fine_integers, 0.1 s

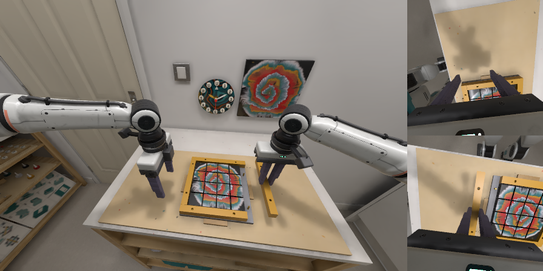R 445 -226 936, 0 -1 -100, 11 99 -1, 21. L 432 132 953, 0 -1 -100, 99 -10 0, 90. Base. Head 0 38. Camera 156 0 1369, 79 0 -61, 0 -100 0
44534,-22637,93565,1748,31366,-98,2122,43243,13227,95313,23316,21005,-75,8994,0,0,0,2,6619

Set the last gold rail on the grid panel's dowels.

44676,-18175,93097,1746,31362,7,1225,45022,17297,95985,23345,21050,4,9291,-1,-4,5,-19,6625
